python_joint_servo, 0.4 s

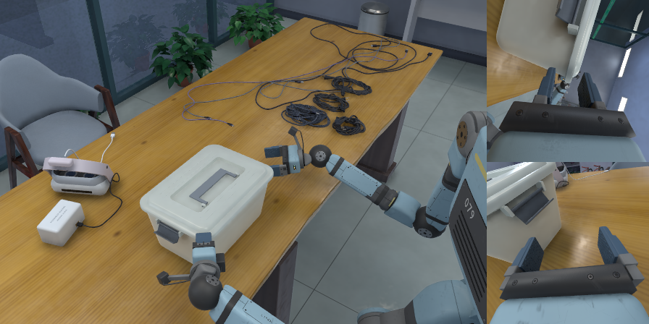R joints -1 13 26 107 53 -39 145, 580 -525 103, 98 5 -17, 4 -100 -4, 94. L joints 41 -5 -23 68 -104 62 28, 724 -83 171, 18 -96 -22, 4 -22 97, 41. Torso joints 249. Camera 558 678 1056, 7 -78 -62, -100 -9 0
right.servo_j([-0.022, 0.226, 0.458, 1.867, 0.929, -0.686, 2.522])
right.gripper.move(0.094)
left.servo_j([0.711, -0.095, -0.396, 1.181, -1.819, 1.082, 0.485])
left.gripper.move(0.041)
torso.move(0.249)

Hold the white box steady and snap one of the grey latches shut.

right.servo_j([0.043, 0.202, 0.419, 1.805, 0.881, -0.669, 2.515])
left.servo_j([0.732, -0.126, -0.410, 1.130, -1.824, 1.053, 0.470])
left.gripper.move(0.001)
